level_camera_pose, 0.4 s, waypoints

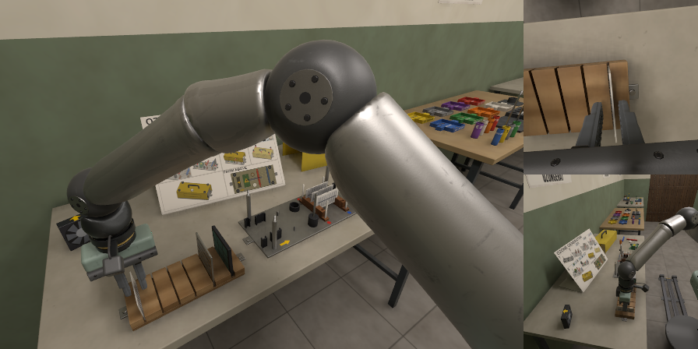R -258 450 339, 0 100 0, -85 0 -53, 19. Base. Camera 511, -1 51 86, 100 1 0
R435612335500600500415500447019 B500500500

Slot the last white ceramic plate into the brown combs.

R435616335500600500415500447019
